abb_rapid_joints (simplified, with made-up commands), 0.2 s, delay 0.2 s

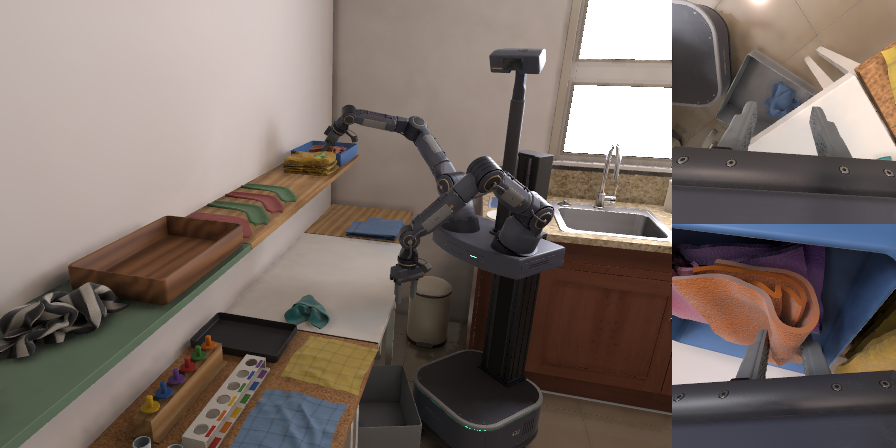R joints -91 -33 -95 64 -83 74 19, 394 -729 1237, 22 -60 -77, 70 65 -31, 30. L joints -7 60 4 83 -34 46 -54, 535 95 872, 0 0 -100, 100 1 0, 55. Torso joints 593. Base. Camera 1532 1277 1670, -49 -81 -33, -86 51 1
T_ROB_R: MoveAbsJ [-90.6,-33.0,-95.1,64.0,-83.3,73.9,18.9], v10, fine, tool0;
T_ROB_R: g_MoveTo 30.4;
T_ROB_L: MoveAbsJ [-7.1,60.3,4.3,83.0,-34.3,45.6,-54.0], v10, fine, tool0;
T_ROB_L: g_MoveTo 54.7;
Set_torso [593.3];
Set_base [0.0,0.0,0.0];

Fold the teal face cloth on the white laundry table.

T_ROB_R: MoveAbsJ [-89.3,-30.1,-92.6,64.5,-80.6,76.2,19.3], v100, fine, tool0;
T_ROB_R: g_MoveTo 36.4;
Set_base [0.0,-0.1,0.0];
